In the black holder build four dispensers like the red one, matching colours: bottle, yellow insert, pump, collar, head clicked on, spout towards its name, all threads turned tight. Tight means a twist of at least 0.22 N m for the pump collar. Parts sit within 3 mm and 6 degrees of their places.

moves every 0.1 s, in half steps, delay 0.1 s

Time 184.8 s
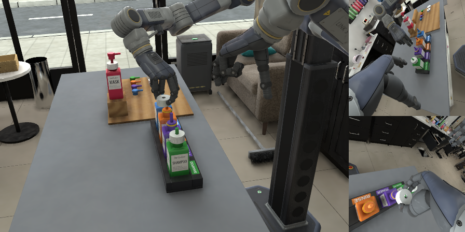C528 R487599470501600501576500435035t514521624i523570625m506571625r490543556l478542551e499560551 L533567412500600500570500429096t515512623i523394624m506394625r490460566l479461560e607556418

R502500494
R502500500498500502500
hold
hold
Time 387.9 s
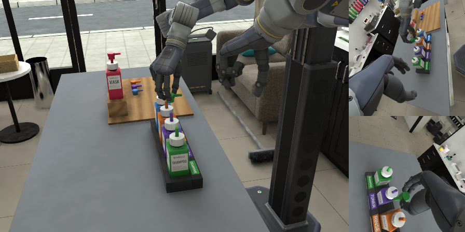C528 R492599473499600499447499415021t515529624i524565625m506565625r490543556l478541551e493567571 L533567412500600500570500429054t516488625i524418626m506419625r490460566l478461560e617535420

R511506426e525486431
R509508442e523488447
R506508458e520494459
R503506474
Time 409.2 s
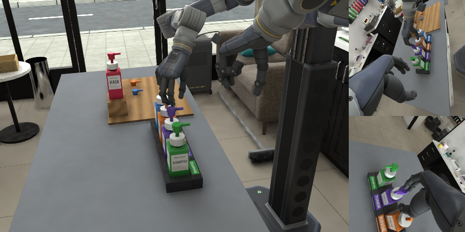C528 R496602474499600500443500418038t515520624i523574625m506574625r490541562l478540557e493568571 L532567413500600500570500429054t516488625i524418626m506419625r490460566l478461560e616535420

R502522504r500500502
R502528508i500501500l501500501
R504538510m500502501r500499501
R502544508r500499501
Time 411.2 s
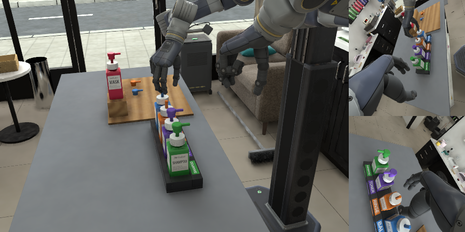C528 R489599494499600500443499418049t514515624i524579626m506579625r490540566l479539560e491570588 L532566413500600500570500429054t516488625i524418626m506419625r490460566l478461560e616535420

R465510602e523522601
R467510605502498500500e529516599
R467516605e539518598
R465522602500498500500e550520592
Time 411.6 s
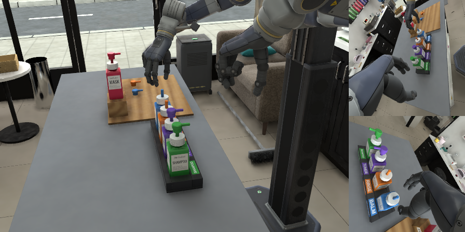C528 R481602517499600500444500417049t514515624i524579626m506579625r490540566l479539560e496575611 L532567413500600500570500429054t516488625i524418626m506419625r490460566l478461560e616535420

R465528600e558522585
R465530600e562520577
R467534599e565518569
R467534599500498500500
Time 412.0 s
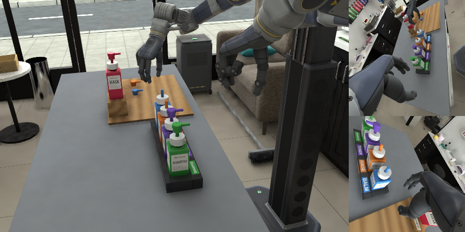C528 R474608539499600500444499417049t514515624i524579626m506579625r490540566l479539560e509579630 L532566413500600500570500429054t516488625i524418626m506419625r490460566l478461560e616535420

R465532600
R465532600
R467534601
R467534601502498500500e545500530
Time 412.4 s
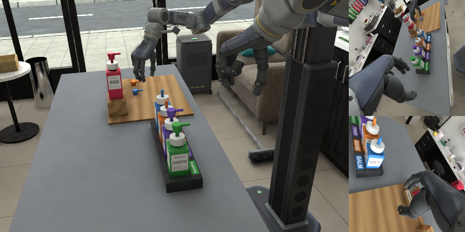C528 R466615560499600499445499417049t514515624i524579626m506579625r490540566l479539560e523583642 L532566413500600500570500429054t516488625i524418626m506419625r490460566l478461560e616535420

R465534598e537496526
R465532598e531498517
R465532598e527502511
R467532599500498500500e518500509
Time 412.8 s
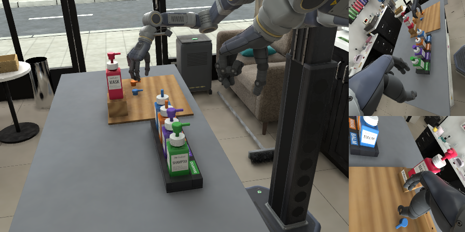C528 R458623581500600500446500416049t514515624i524579626m506579625r490540566l479539560e533583647 L532566413500600500570500429054t516488625i524418626m506419625r490460566l478461560e616535420

R467532599e510498506
R465532600e502498502
R465532598e494496500
R467532597e486494499
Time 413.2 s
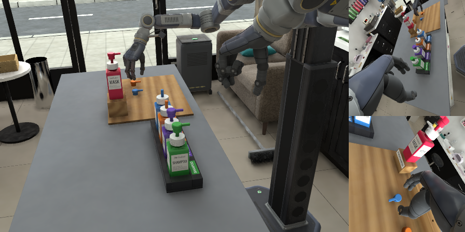C528 R451630603500600500446500416049t514515624i524579626m506579625r490540566l479539560e536583649 L532566413500600500570500429054t516488625i524418626m506419625r490460566l478461560e616535420

R472530587e482492497
R476526575
R481522557
R486520541
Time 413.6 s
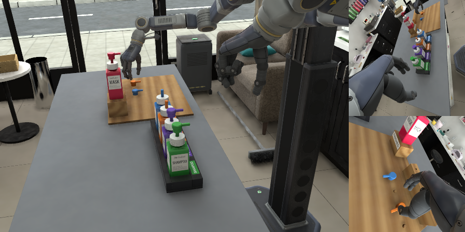C528 R444637621500600500446500416049t514515624i524579626m506579625r490540566l479539560e533582648 L532566413500600500570500429054t516488625i524418626m506419625r490460566l478461560e616535420

R493516526
R497512516
hold
hold
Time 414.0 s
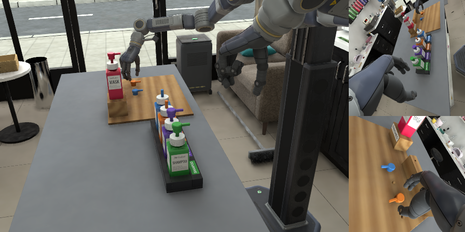C528 R442640626500600500446500416049t514515624i524579626m506579625r490540566l479539560e530582647 L532566413500600500570500429054t516488625i524418626m506419625r490460566l478461560e616535420

hold
R502500500
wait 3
R502500498
hold
hold
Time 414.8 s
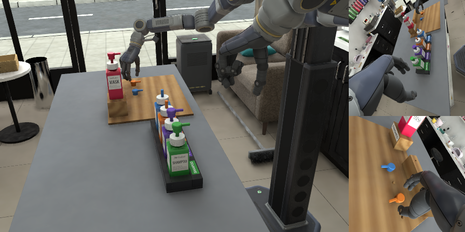C528 R442640626500600500446500416049t514515624i524579626m506579625r490540566l479539560e530582647 L532566413500600500570500429054t516488625i524418626m506419625r490460566l478461560e616535420

hold
R502512500t501508500i500491500m500492500
R502524498t501511500i500488500m500488500
R502528498t500511500i500488500m500488500
R502524500t500508500m500495500
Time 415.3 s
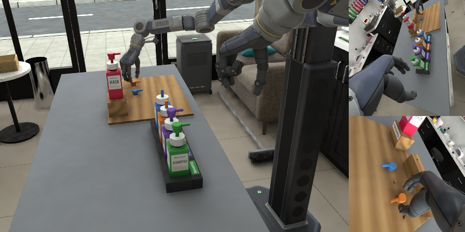C528 R443643625500600500446500416035t515521624i524571626m506572625r490540566l479539560e530583646 L532566413500600500570500429054t516488625i524418626m506419625r490460566l478461560e616535420

R502516502t500502500m500497500
Rt500498500m500499500
R502502500t500502499i500496499m500497499r500500499l500501499
Rt501508498i499495498m500496498r500500497l501500497
